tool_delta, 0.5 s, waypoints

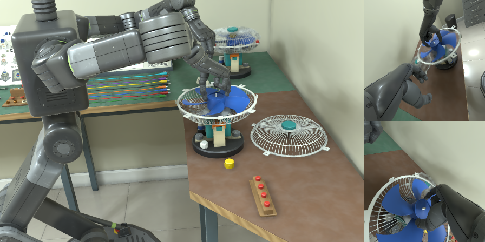R 72 506 1111, 0 100 0, 97 0 24, 37, tips 14 11 124, 14 81 125, 6 45 63, -10 43 56, -22 42 51. L 36 460 1342, 0 100 0, -60 0 80, 37, tips 15 -21 124, 24 -72 125, 6 -73 125, -10 -40 66, -21 -39 60. Camera 688, -3 47 88, 100 7 0

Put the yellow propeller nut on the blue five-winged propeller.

R500500500500500500511t501493500i501508500m500500507r500499504l500499504 L500500500t500500500i500501500m500500500r500500500l500500500
